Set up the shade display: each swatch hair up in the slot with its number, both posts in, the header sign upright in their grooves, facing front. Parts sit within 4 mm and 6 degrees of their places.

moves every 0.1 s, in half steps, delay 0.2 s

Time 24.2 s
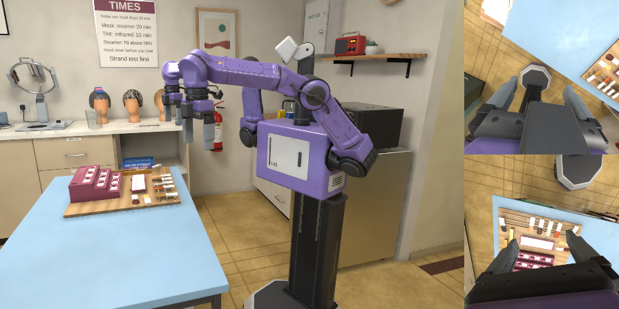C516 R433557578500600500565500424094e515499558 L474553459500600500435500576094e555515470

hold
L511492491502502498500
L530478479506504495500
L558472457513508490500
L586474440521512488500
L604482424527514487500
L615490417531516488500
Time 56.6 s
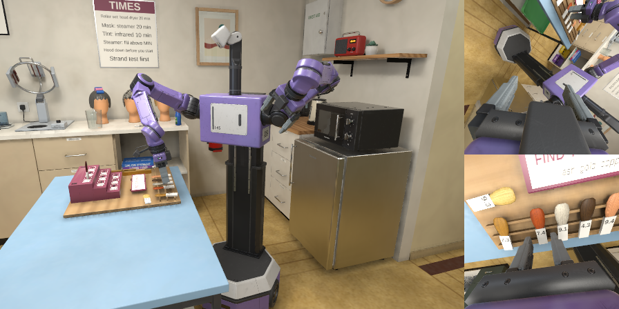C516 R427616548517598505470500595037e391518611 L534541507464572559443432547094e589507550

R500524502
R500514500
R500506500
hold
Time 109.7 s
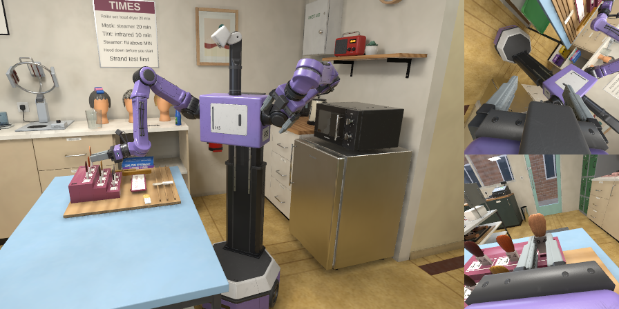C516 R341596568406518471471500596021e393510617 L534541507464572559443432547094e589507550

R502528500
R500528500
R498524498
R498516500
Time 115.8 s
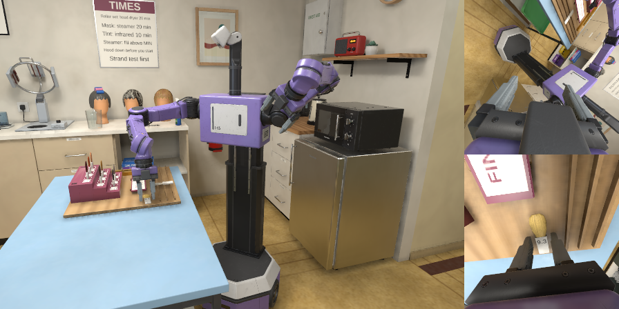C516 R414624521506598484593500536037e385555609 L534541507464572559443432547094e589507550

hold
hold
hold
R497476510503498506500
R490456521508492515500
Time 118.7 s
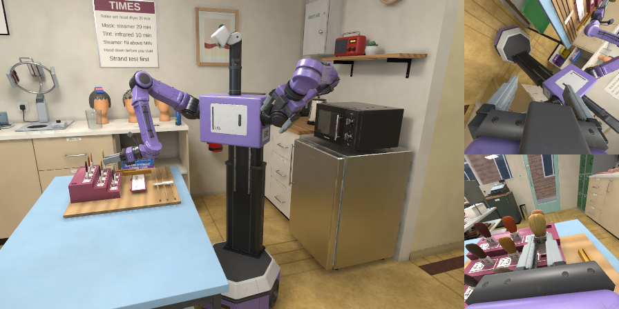C516 R352600571406518471471500596021e387515621 L534541507464572559443432547094e589507550

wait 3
R498508500
R498516500
R498524500
R500526500
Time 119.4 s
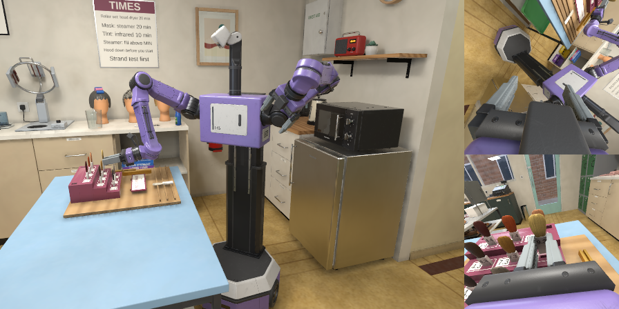C516 R352600571406518471470500595021e387516620 L534541507464572559443432547094e589507550

R500528500
R500528500
R500528500
R498524498
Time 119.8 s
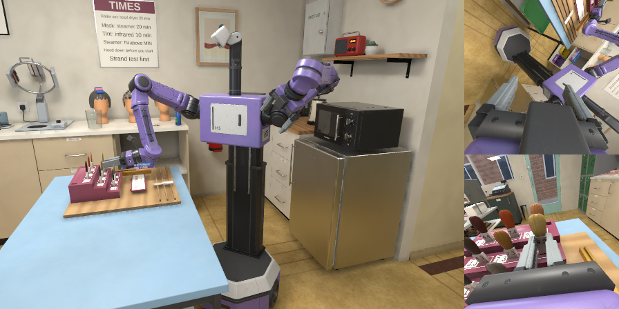C516 R352604571406517471470500596021e387519618 L534541507464572559443432547094e589507550

hold
hold
hold
hold
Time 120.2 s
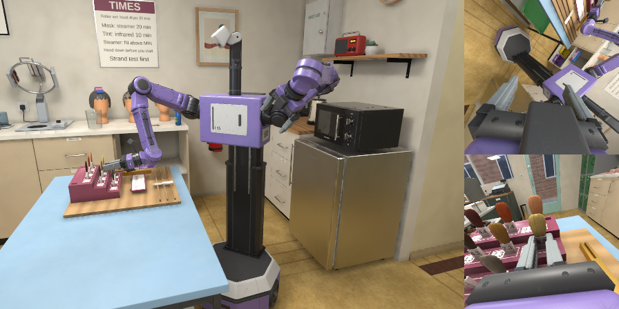C516 R352608571406518471470500596021e386521616 L534541507464572559443432547094e589507550

R498502500500500500512
hold
hold
hold
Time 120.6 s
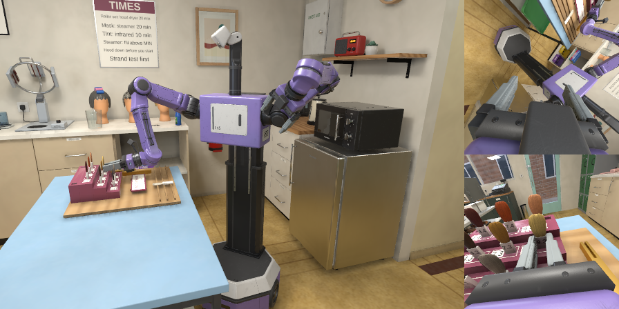C516 R352608571406518471470500595033e386521616 L534541507464572559443432547094e589507550

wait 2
R523486507500500498504
R544476513503502494500
R558466518509506475500
R560462517519510452500
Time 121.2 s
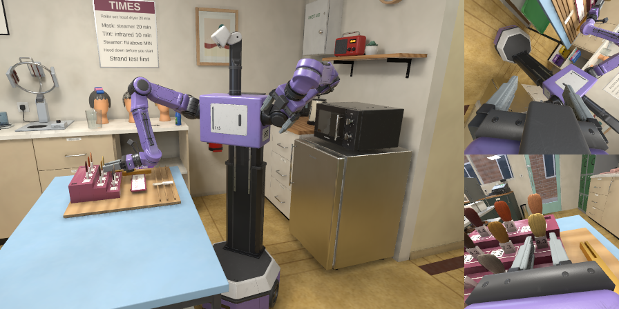C516 R353607571406518471470500596037e387520616 L533541507464572559443432547094e589507550

R566466515523512433500
R574472510523512421500
R589478502523510417500
R604482494520510413500
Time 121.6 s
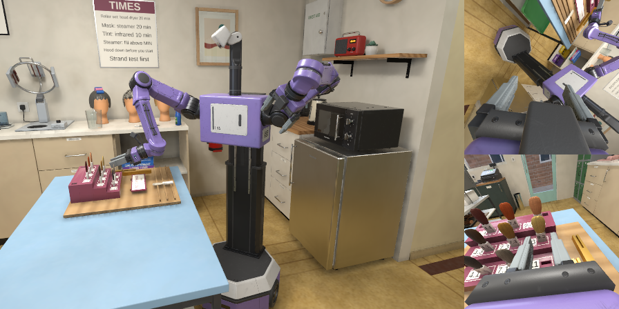C516 R362602574411541478475498597037e383513633 L534542507463572559443432547094e589507550

R621486486518508413500
R634490479516506412500
R648496471514502412500
R655506464514498412500
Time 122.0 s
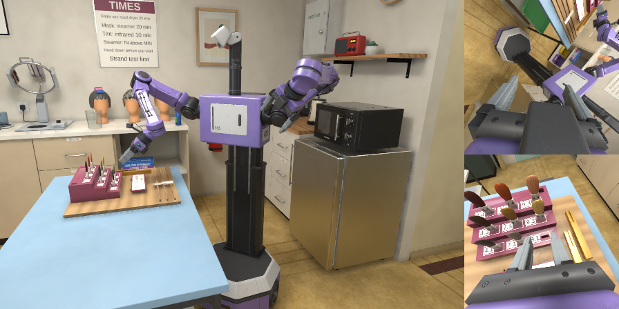C516 R377600574436576489480497598037e380516645 L534541507464572559443432547094e589507550

R662516456516494412500
R663528449516490412500
R659542444517488416500
R647554443515488422500
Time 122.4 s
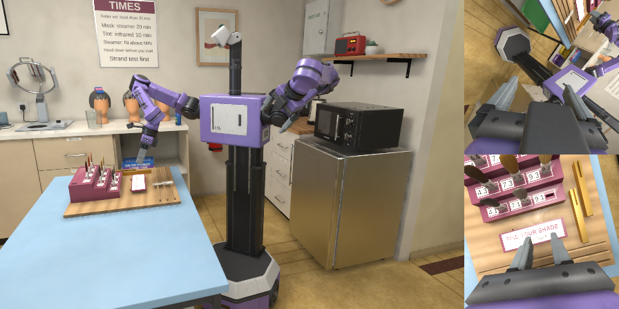C516 R399601569474596496478497597037e378520640 L534541507464572559443433547094e589507550

R612560455511492440500
R575558467508494461500
R540542481
R519526492
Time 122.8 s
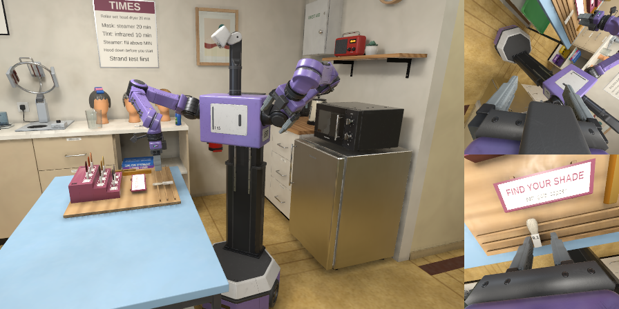C516 R420608562510599505471498596037e378527629 L534542507464572559443433547094e589507550

R508512497499500494500
R504504500
hold
hold
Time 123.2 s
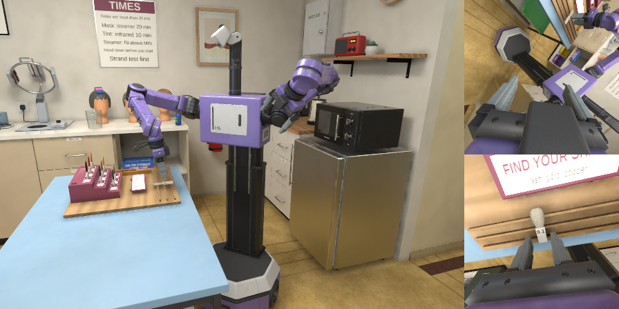C516 R423612560516598506470499595037e378529627 L534541507464572559443432547094e589507550

R500500500
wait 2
R500512500498500502500
R500524500
R500538500
R500544500
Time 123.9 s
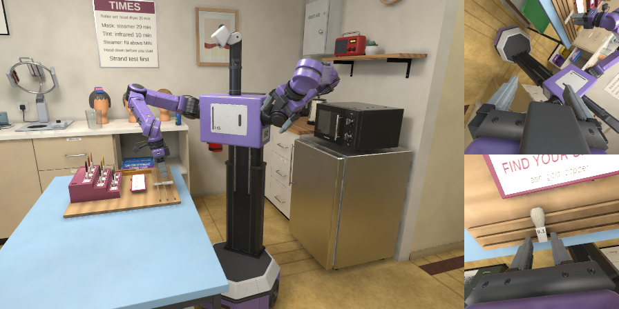C516 R424613560517598505470500596037e378529627 L534541507464572559443432547094e589507550

R500542500
R500536500
R500524500
hold
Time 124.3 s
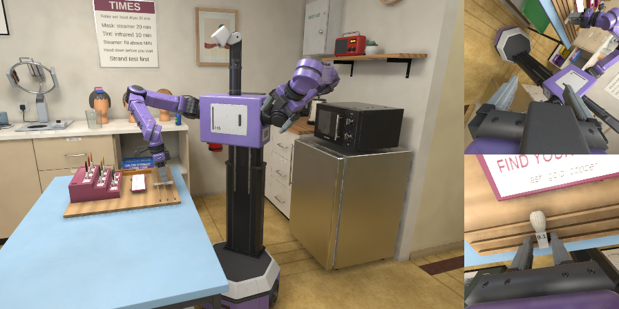C516 R424619560516599505470500595037e378532625 L534541507464572559443432547094e589507550

hold
hold
hold
R500500500500500500463
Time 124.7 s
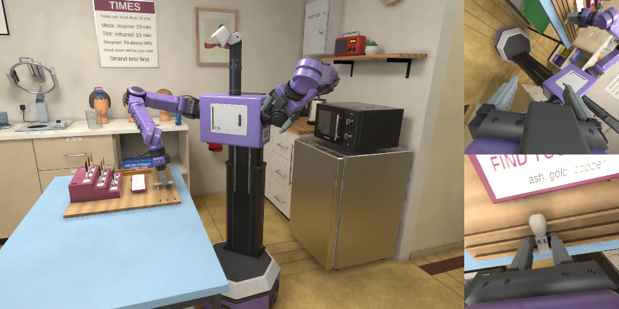C516 R424621560516599505470500595037e378533624 L534541507464572559443432547094e589507550

hold
hold
hold
hold
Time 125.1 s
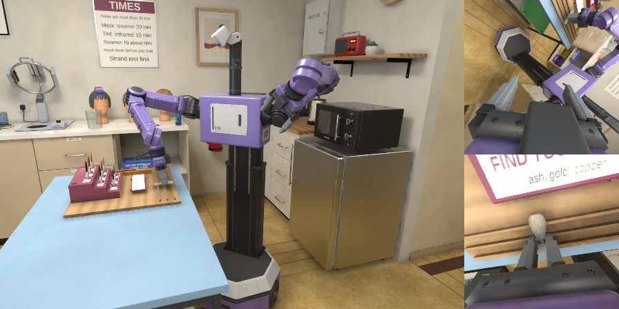C516 R424621560516599505470500595021e378533624 L534541507464572559443432547094e589507550

hold
R494482503497498508500
R488464503494494517500
R474456505488492538500
R461460508484490554500
R445468510482492568500
R431472514480496577500
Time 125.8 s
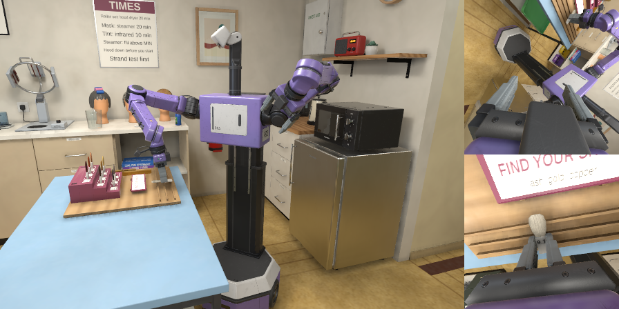C516 R421617560506600501468501595021e379527625 L533541507464572559443432547094e589507550

R418474519483502578500
R406474525485508580500e553426470
R393474530485512582500
R383472533487514582500
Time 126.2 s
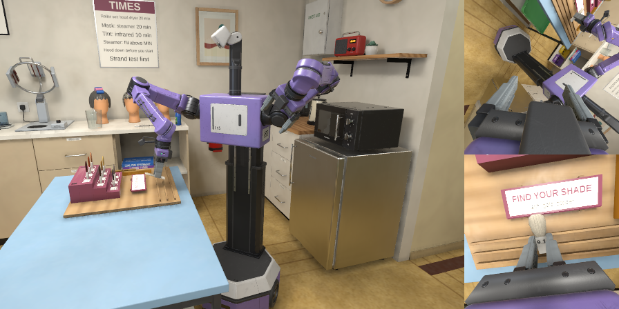C516 R412613562469595492466497594021e384517623 L534541507464572559443432547094e589507550

R377472534485510582500
R373472534483506582500
R371474535477500581500
R371474535473496580500
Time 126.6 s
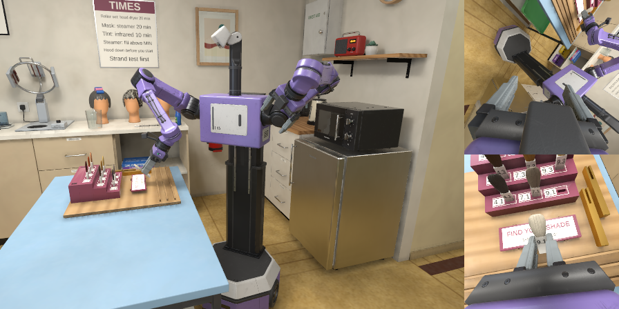C516 R395609567434574489475492596021e393509617 L534541507464572559443432547094e589507550

R373476534470490576500
R381480532470486570500
R404488525474486555500
R430496518480488538500
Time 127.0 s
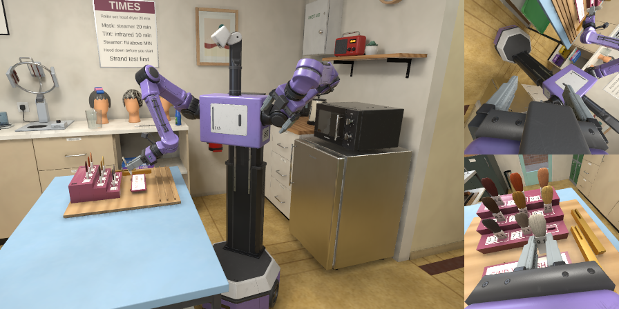C516 R375606572411540480476495597021e401509608 L534541507464572559443432547094e589507550

R457502511488492521500
Re512516479
hold
hold
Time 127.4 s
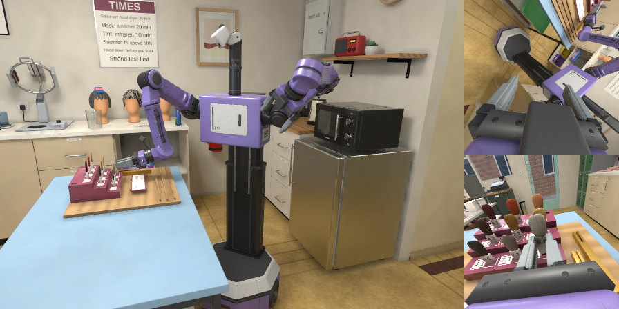C516 R364605575406519471471500596021e404513602 L534541507464572559443432547094e589507550

hold
hold
hold
R500508500
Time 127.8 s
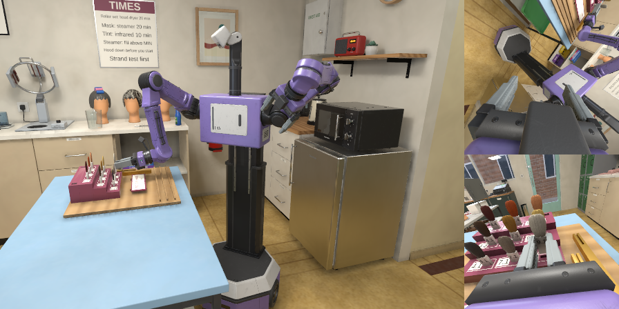C516 R364606575406518471470500595021e405513601 L534541507464572559443432547094e589507550

R498514500500500502500
R498522500
R498526498
R500528500
R500530500
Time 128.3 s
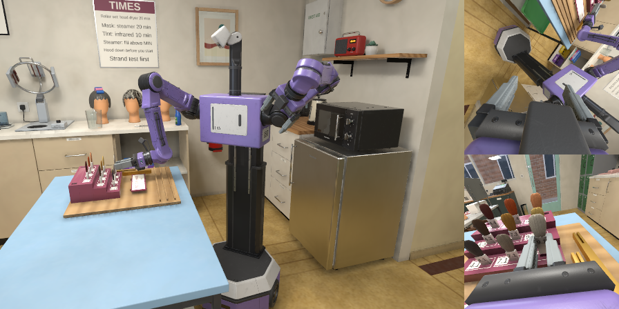C516 R363607575406517471470500595021e405516599 L534541507464572559443432547094e589507550

R500528500
R498522500
R498514500
hold
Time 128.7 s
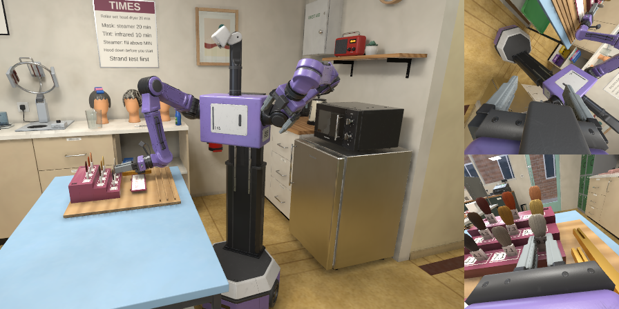C516 R364612575406517471470500595021e404520597 L534541507464572559443432547094e589507550

hold
hold
hold
hold
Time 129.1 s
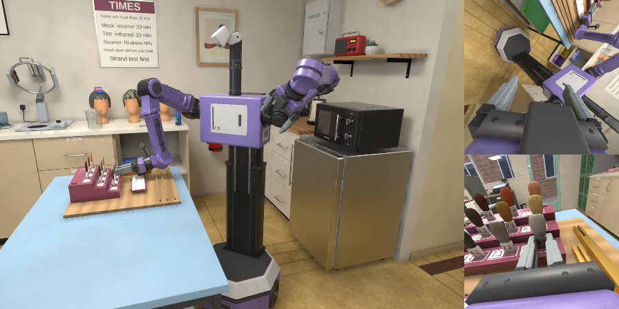C516 R364613575406517471470500595021e404521597 L534541507464572559443432547094e589507550

R500500500500502500512
hold
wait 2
R500500500
hold
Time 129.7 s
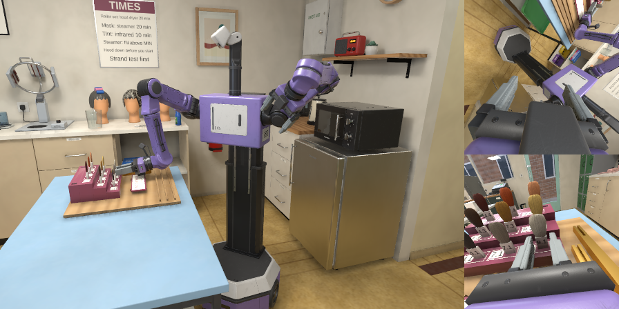C516 R364613575406517471471500596033e404521597 L534541507464572559443432547094e589507550

hold
R519486506
R536468512502500500500
R537428510512506497500
R525394507525512493500
R506374503543522485500
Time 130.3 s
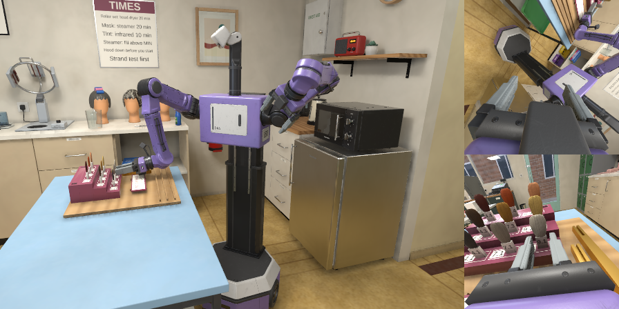C516 R366611576406517472471499596033e406517598 L533541507464572559443432547094e589507550

R494376505556528476500
R491394507562532465500
R491414509564532457500
R491432509561532449500
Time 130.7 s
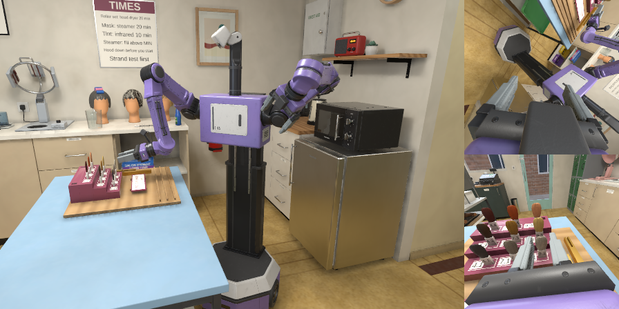C516 R368593576405528487481480596033e405499615 L534541507464572559443432547094e589507550

R491444511556532445500
R492456515552534440500
R492466517547534434500
R492474519541532431500
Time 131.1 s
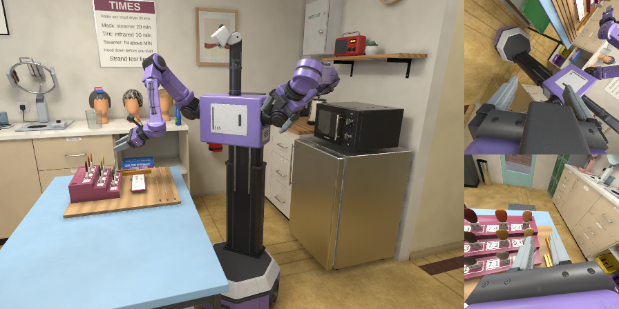C516 R366583578415550515489455588033e403493627 L534541507464572559443432547094e589507550

R490482521534530428500
R489488523528530424500
R489494523521528421500
R487502524513528420500
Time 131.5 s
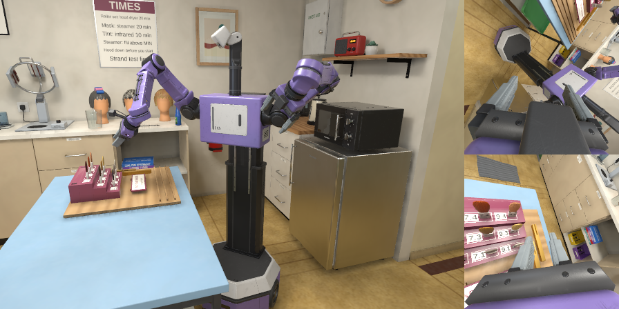C516 R364579581441570541485441579033e400495629 L534541507464572559443432547094e589507550

R483510524505526419500
R479522527495526418500
R475534529487526419500
R468550534477526422500
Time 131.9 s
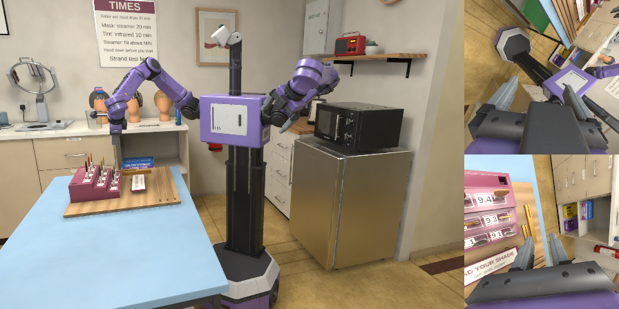C516 R362579585480583553472444578033e394501630 L534541507463572559443432547094e589507550

R462566538469526425500
R456588541460524432500
R453608544455524441500
R454622541456520453500
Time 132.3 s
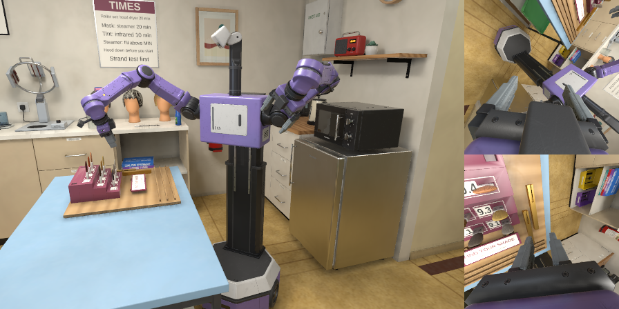C516 R358586589522587543464466587033e383512636 L534541507463572559443432547094e589507550

R460628537462518464500
R471614527473512479500
R482592516
R491558509
